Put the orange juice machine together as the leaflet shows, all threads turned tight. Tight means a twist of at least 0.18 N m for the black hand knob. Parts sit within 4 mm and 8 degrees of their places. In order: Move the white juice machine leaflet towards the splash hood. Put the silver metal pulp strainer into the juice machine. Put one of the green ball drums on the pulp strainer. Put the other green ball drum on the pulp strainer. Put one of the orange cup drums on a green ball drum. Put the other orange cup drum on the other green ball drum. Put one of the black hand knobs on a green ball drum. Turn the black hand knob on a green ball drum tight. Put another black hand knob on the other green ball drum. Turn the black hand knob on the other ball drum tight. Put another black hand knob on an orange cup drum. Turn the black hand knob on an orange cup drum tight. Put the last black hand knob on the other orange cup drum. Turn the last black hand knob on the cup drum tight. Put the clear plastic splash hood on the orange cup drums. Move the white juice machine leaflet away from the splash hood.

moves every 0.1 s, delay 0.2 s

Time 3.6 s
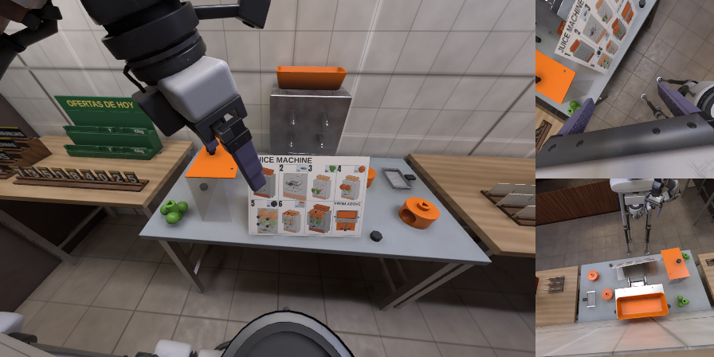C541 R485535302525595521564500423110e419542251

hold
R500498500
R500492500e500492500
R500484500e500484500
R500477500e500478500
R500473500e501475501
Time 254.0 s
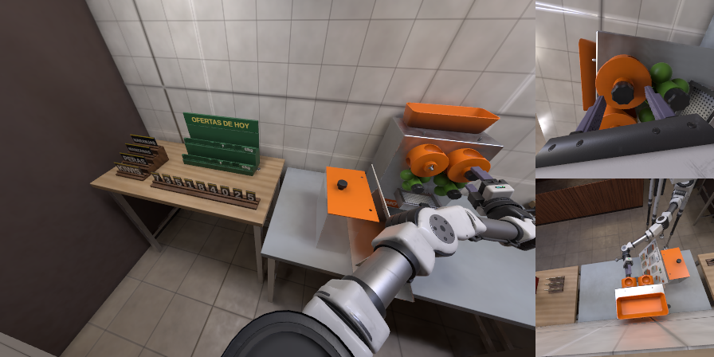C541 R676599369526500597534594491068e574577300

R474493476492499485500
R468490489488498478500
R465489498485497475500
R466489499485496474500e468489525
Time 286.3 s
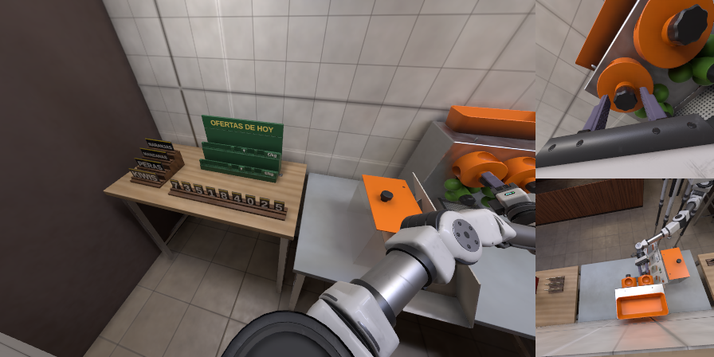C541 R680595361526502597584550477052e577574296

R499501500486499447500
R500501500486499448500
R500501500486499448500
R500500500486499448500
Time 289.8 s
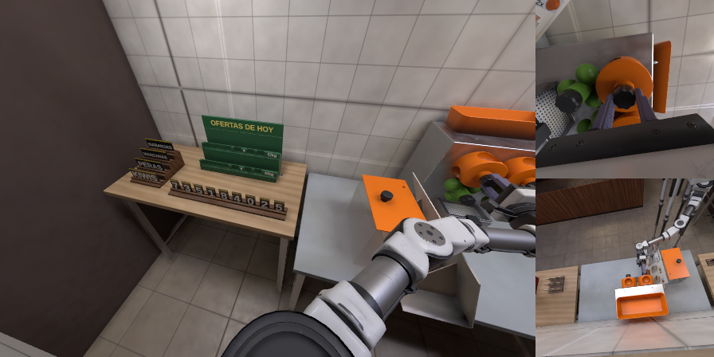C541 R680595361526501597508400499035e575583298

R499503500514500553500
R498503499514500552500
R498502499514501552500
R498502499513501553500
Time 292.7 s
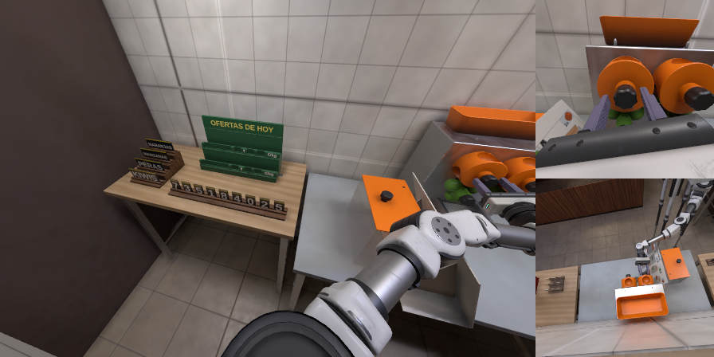C541 R679595361526502597587457478053e576578298

R500500500486499447500
R500501500486499448500
R500500500486499448500e500507500
R500500500486499448500
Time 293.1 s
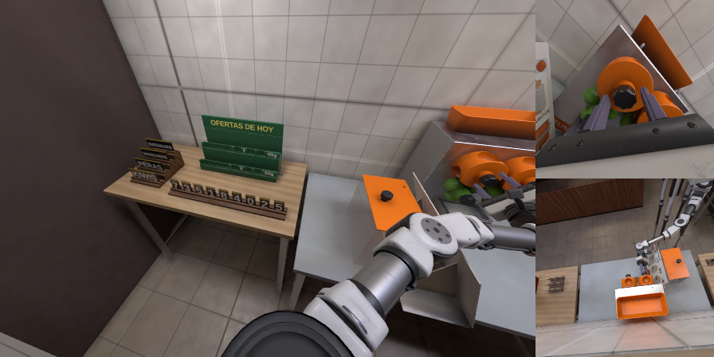C541 R679595361526502597533406493053e575582298

R500499500486499448500
R500501500486499448500
R500500500486499447500
R500500500486499448500e498507500
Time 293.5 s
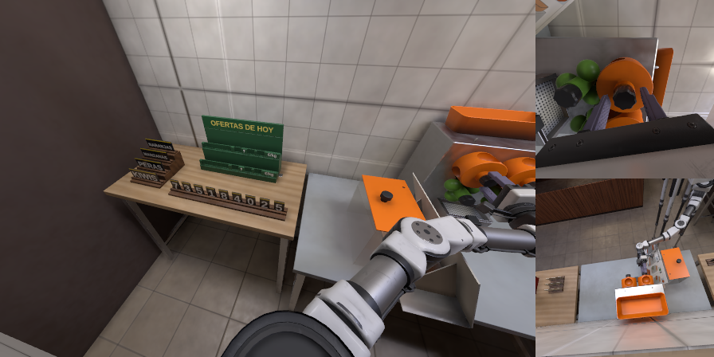C541 R679596361526502597469405510053e575585298

R500500500486499448500
R500500500487499451475
R500501500490500465500
R500500500495500481500
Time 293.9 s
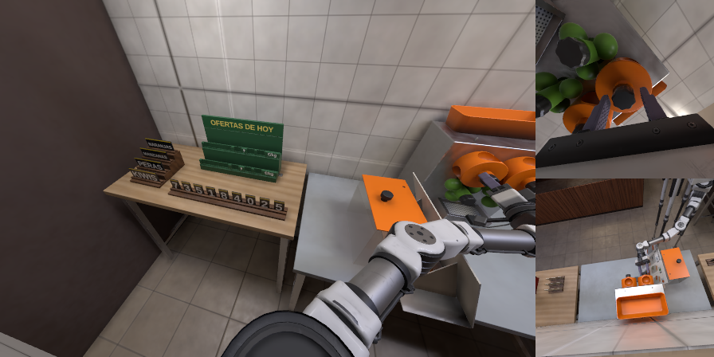C541 R679595361525502597411462524053e575590298

hold
hold
R500499500500500500500
hold
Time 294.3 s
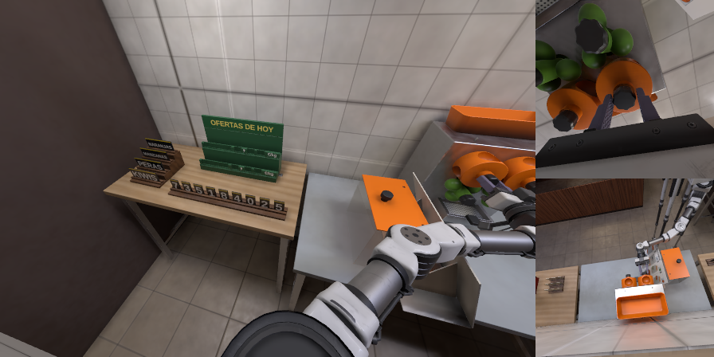C541 R680595361526502597406479526035e574591298

hold
hold
R499499500506500521490
R499499500511501542500
R499499500514501552500e499488503
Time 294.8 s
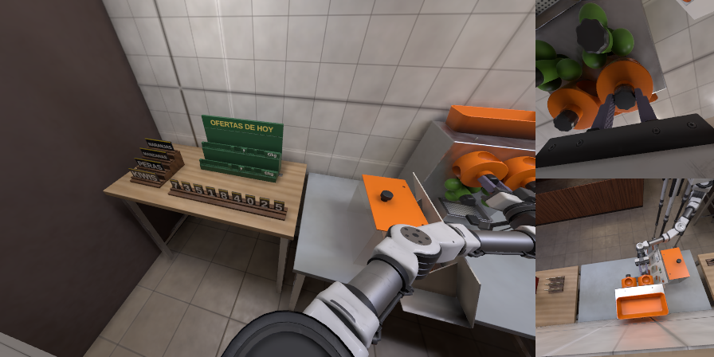C541 R679595361526502597406477525035e574591298

R499499500514501552500
R499500500514501553500
R499500500514502553500
R498500500514502553500e497488506
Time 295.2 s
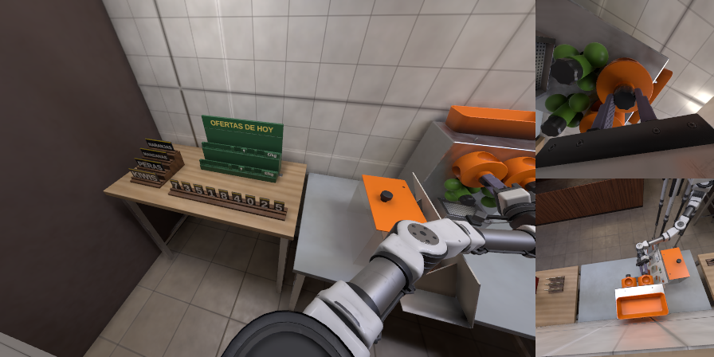C541 R679596361525501597454412513034e575587298

R498500500514501553500
R498500500514501553500
R498500500514501553500
R498500500514500554500e500489499
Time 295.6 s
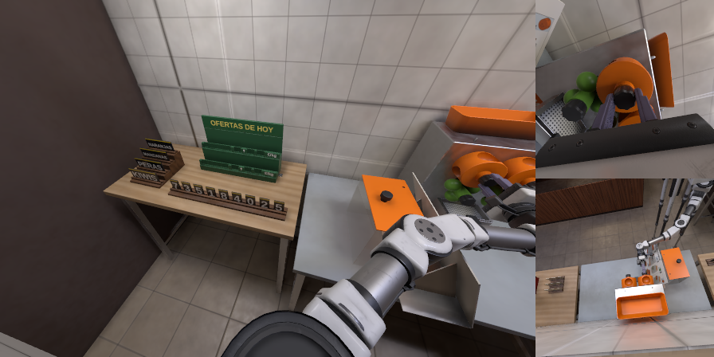C541 R679595361526501597517402497034e574583299

R498500500514500554500
R498500500514501553500
R498500500514501553500
R498500500515501553500
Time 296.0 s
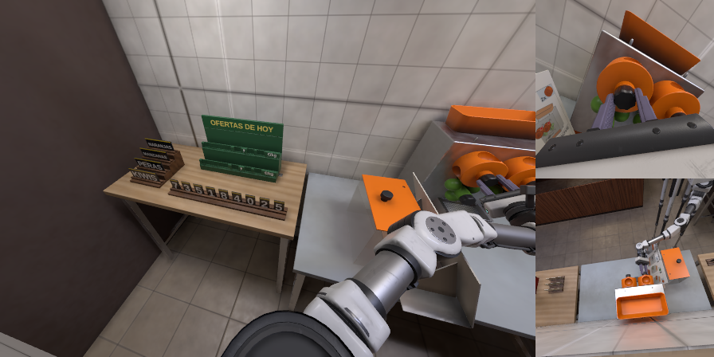C541 R679595361526502597584450478034e575578298

R498500500515501553500
R498500500514501553500e501486497
R498500500514501553500
R498500500514501553500
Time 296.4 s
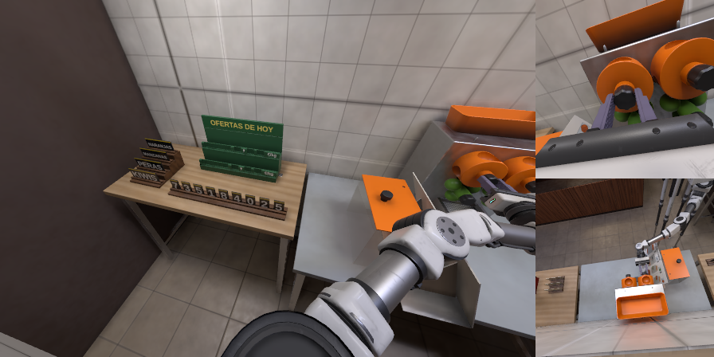C541 R679595361526502597594525475034e576575296

R498500500513501550518
R498500500509501536500
R497499500505501519500
R498499499502501508500
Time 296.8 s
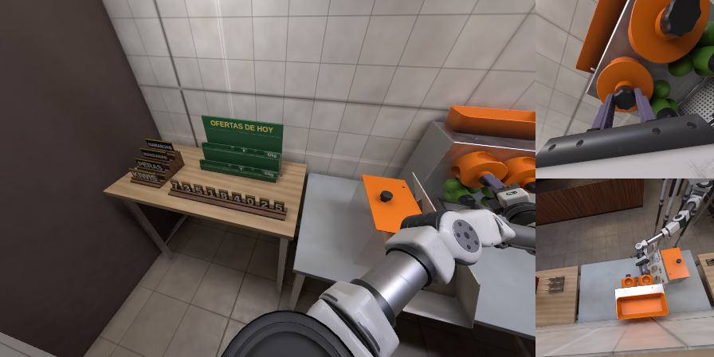C541 R679595361525501597558580484041e577572295

hold
hold
R501501500
hold
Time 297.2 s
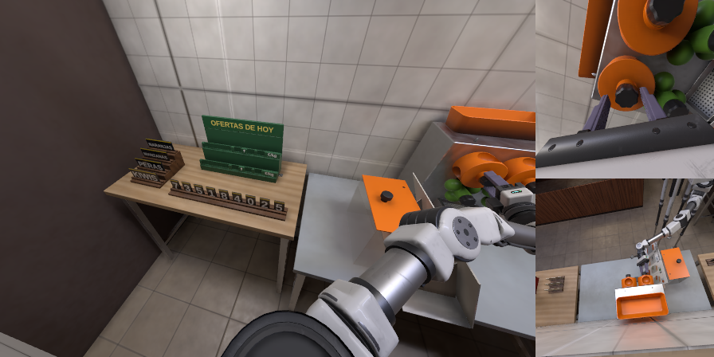C541 R679595361526501597552584485052e577571296

hold
hold
R500500500494499479500e501500498
R500501500488499458500
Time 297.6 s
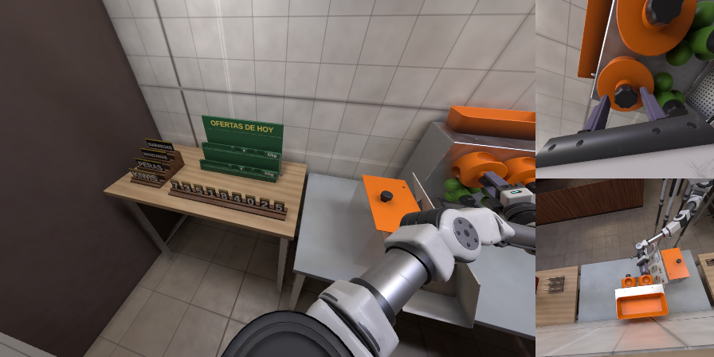C541 R679595361526501597552584485052e577572296

R501501500486499448500
R500502500486499448500
R500501500486499448500
R500500500486499448500e498508503
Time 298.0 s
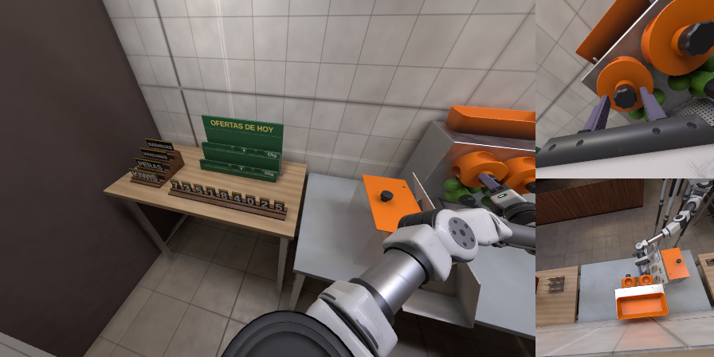C541 R680595361526502597588541476052e577573296

R500500500486499448500
R500500500486499448500
R500500500486499447500
R500500500486499447500e500508501
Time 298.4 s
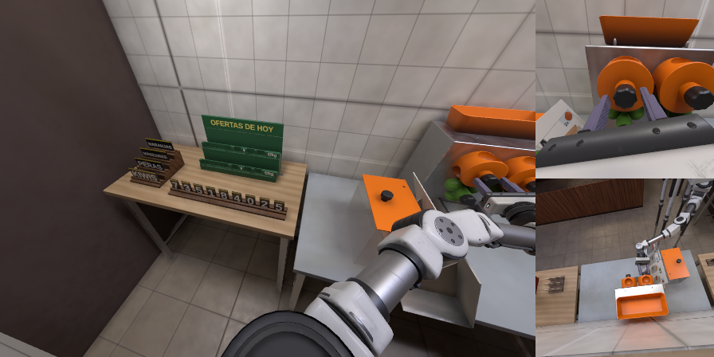C541 R679595361526502597591466476052e576576297

R500500500486499448500
R500500501486499448500
R500500501486499448500
R500500500486499448500e498508501
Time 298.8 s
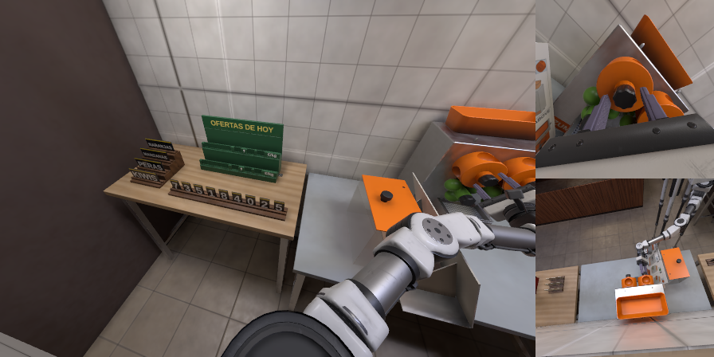C541 R680596361526502597533406493052e575582298

R500500499486499448500
R500500499486499447500
R500500500486499447500
R500500500486499448500e499507499
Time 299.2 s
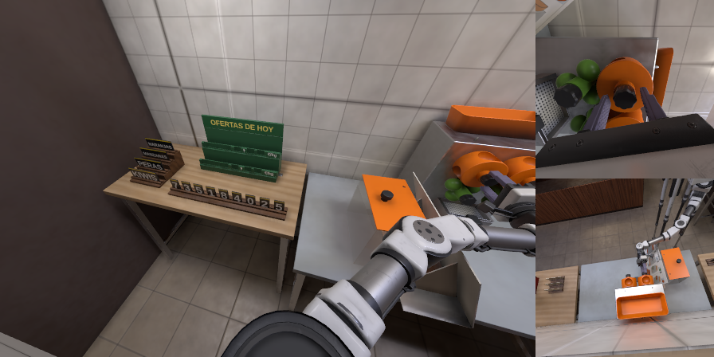C541 R679595361526502597460409512052e575585298

R500500500486499448500
R500499500486499451475
R500501500490500465500
R500499500495500482500
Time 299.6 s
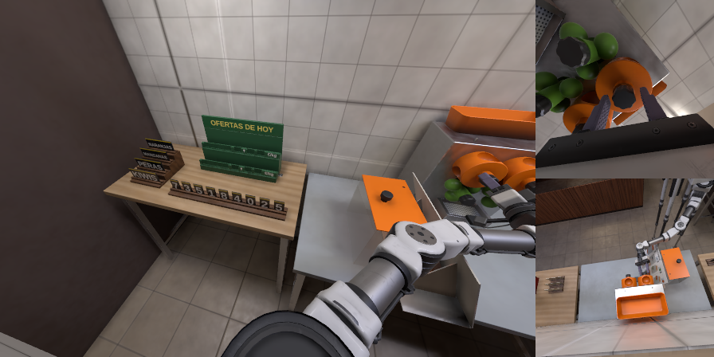C541 R679595361525502597414455523052e575588298

R500500500499500493500
R500500500
hold
hold
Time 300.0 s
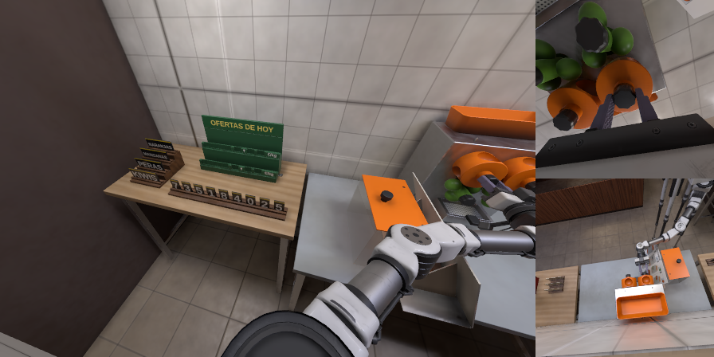C541 R680595361526501597406479526035e574591298

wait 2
R499500500505500521490
R499501500511500541500
R499501500514501550500e501489503
R499501500514501551500
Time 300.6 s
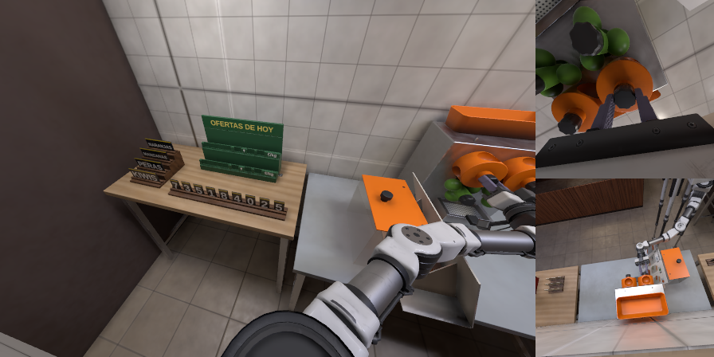C541 R680595361526502597411461524035e574590298

R499501500514501552500
R499501500514500552500
R499501500513500551500
R499501500513500551500e502488499
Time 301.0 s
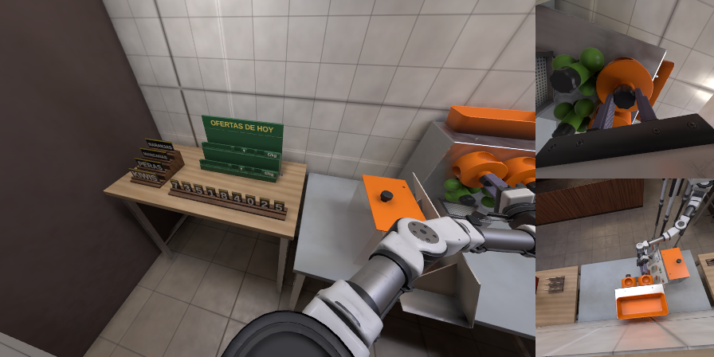C541 R679595361526501597468406510035e574586299

R499501500513501552500
R499502500513501552500
R499502500514501551500
R499502500514500551500
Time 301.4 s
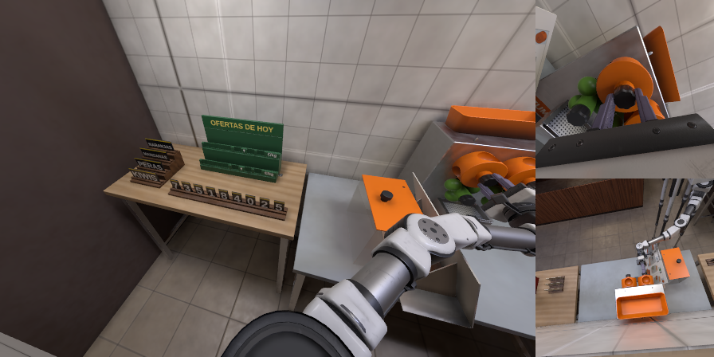C541 R679595361526502597530405493035e575582299

R498502500514501552500
R498502500514501552500
R498502500514501551500
R498502500514501551500
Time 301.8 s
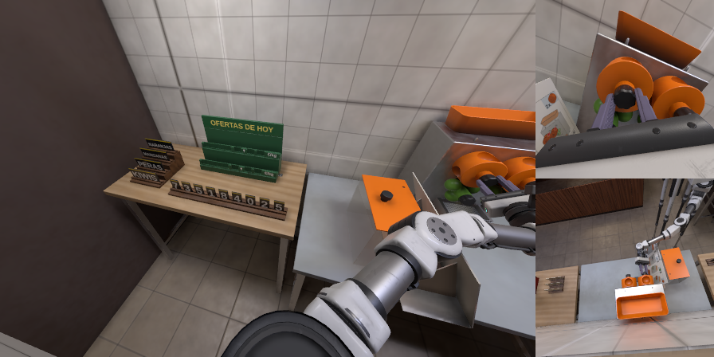C541 R679595361526501597589460477035e575578298

R498502500513501552500
R498502500513500550500
R498501500511500542500e502486495
R497501500508500532500
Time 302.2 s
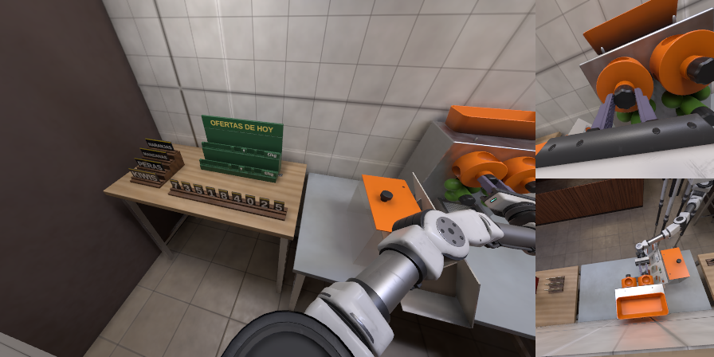C541 R680595361526501597592532475034e576576297

R497501500504500519500
hold
hold
hold
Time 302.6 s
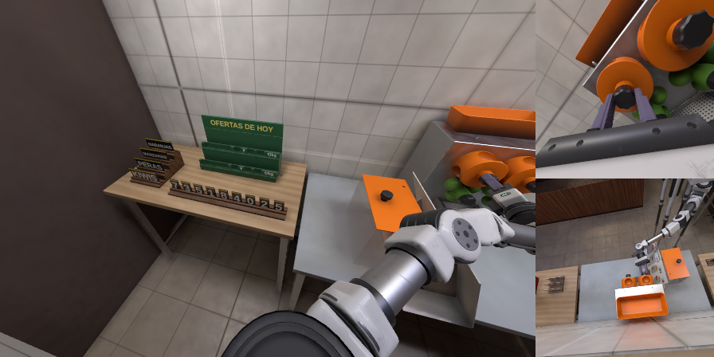C541 R680595361526501597578559479034e577572296

R497501500502500510500
R497501500504500520500
R497501500506500525500
R497501500505500523500
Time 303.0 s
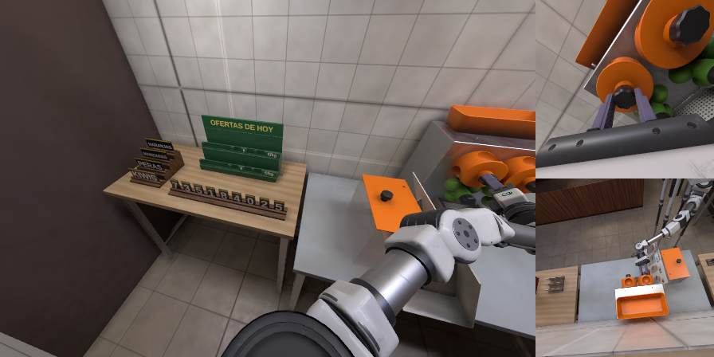C541 R680595361526501596569569481034e577572295

R497501500503500515500
hold
hold
R497501500502499510500
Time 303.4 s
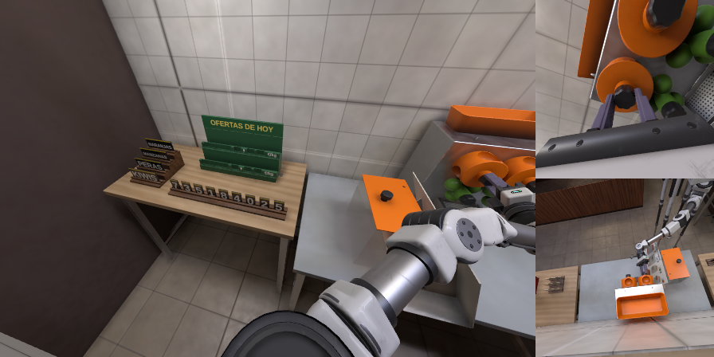C541 R680595361527501596553584485034e577571295

R497501500504499520500
R497501500506499525500
R497501500506500523500
R497501500503500515500
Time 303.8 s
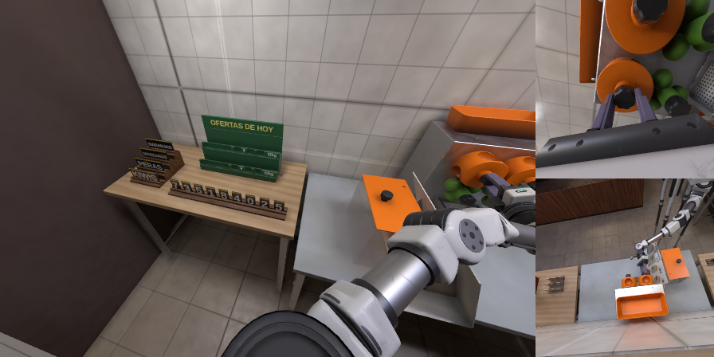C541 R680595361526501596534594490034e577571295

R497501500501499507500
hold
hold
R497501500502499510500e500495498
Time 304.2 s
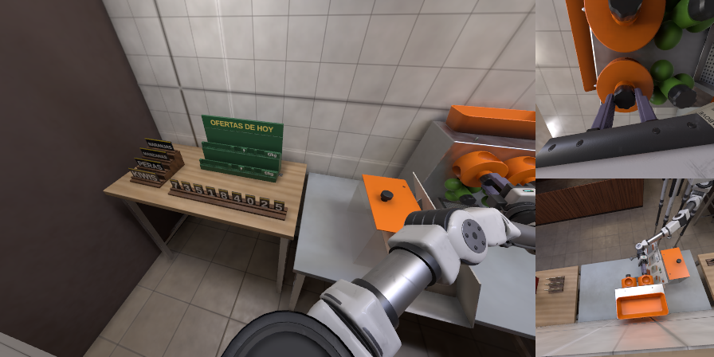C541 R680595361527501596520598493034e577570295

R497501500504499519500
R497501500506499524500
R497501500506499523500
R497501500503499515500
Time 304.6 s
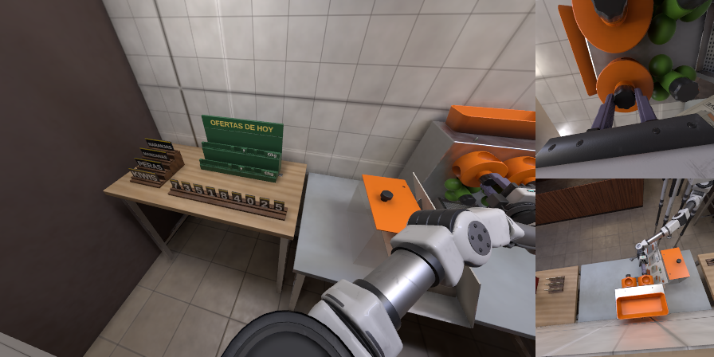C541 R680595361526501596500600499034e578569294

R497501500501499507500
hold
hold
R500500500500500500500
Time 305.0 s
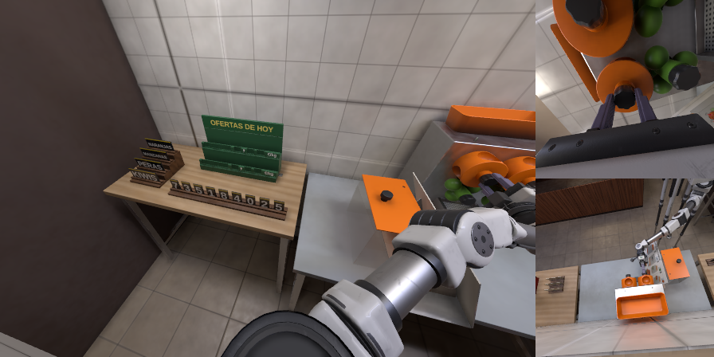C541 R680595361526501596486599503034e578569293

hold
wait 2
R499500500500500500518
hold
hold
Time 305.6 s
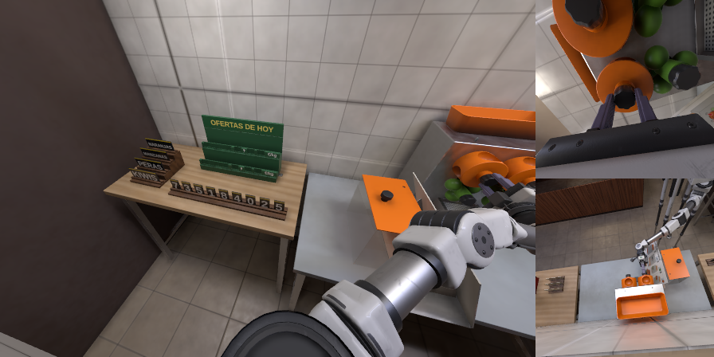C541 R680595361526501596486599503034e578569293

hold
hold
hold
hold
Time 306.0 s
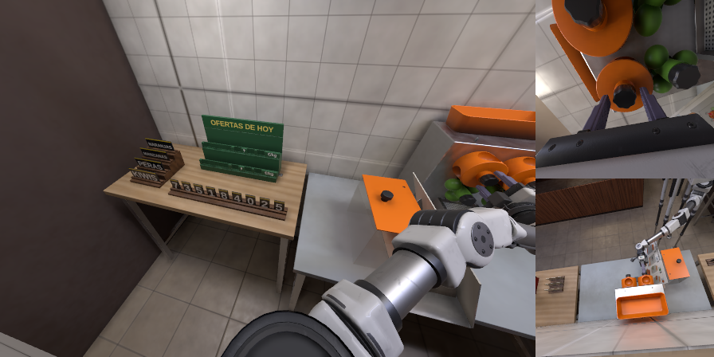C541 R680595361526501596486599503052e578569293

hold
R499500500494499480500
R498501500488499460500
R497502501486499450500
R498501501486499449500
R500500500486499448500e499506503
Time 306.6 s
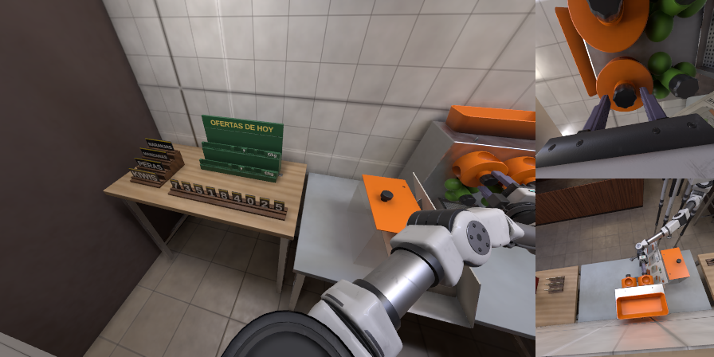C541 R679595361526502597521597492052e577570295

R501500499486499449500
R501500500486499449500
R500500501487499452475
R500500501491499466500
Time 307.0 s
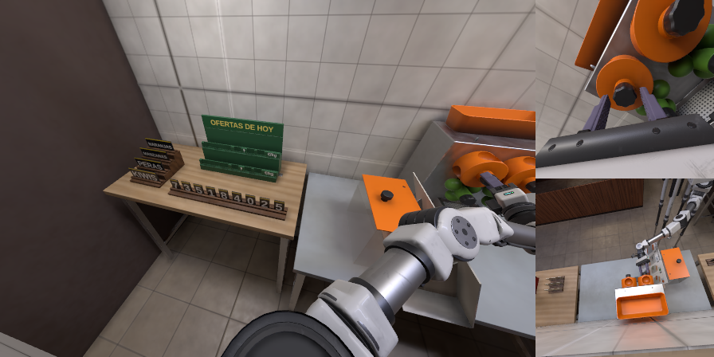C541 R679595361526502597575563479052e576572296

R500499500496499482500
R500500499499500493500
hold
hold
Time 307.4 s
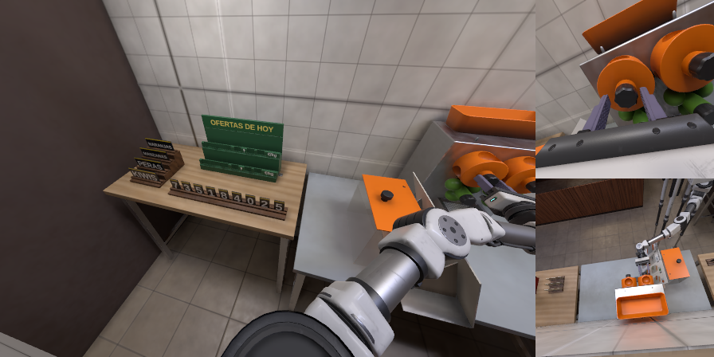C541 R679595361525501597596515475049e576575297

hold
hold
hold
R498500501504500516490
R498500501509500533500e502491497
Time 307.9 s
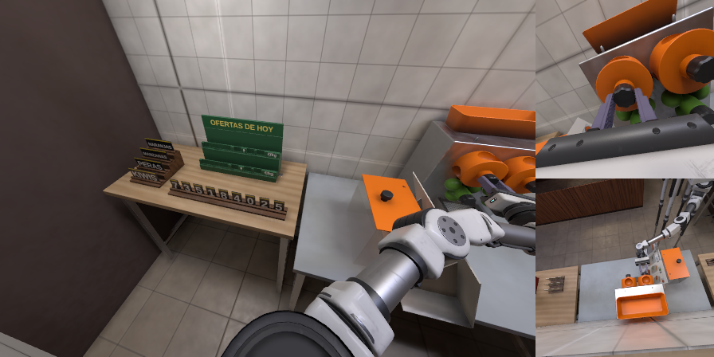C541 R679595361526501596595514474035e576575297

R498500501511500541500
R498500501511500540500
R498500501509500536500
R498500501508501530500
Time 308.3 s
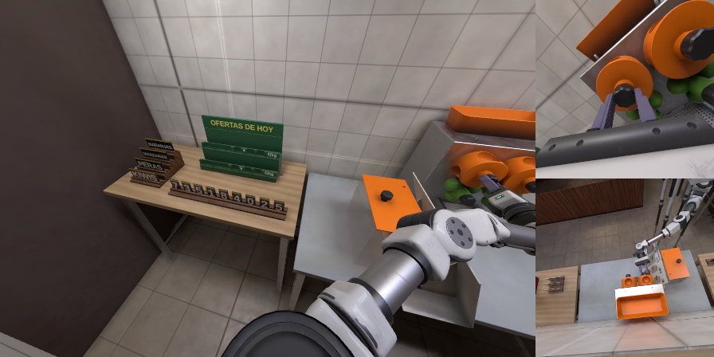C541 R679595361526501597581555478034e577573296

R500499500499500494500
R501499500496499483490
hold
hold
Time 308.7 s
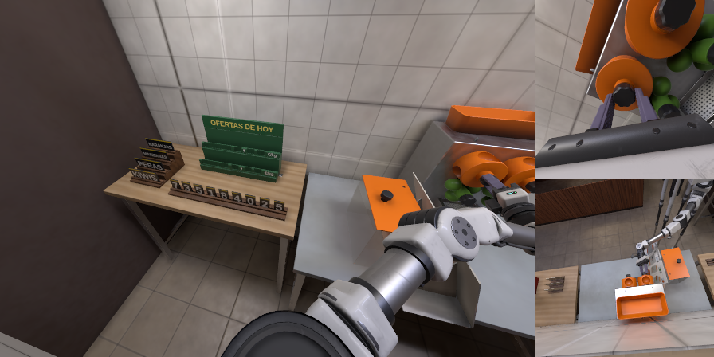C541 R679595361526501597573566480035e577573296

hold
R500499500503501510500
R500499500505501520500
R500500500507501525500
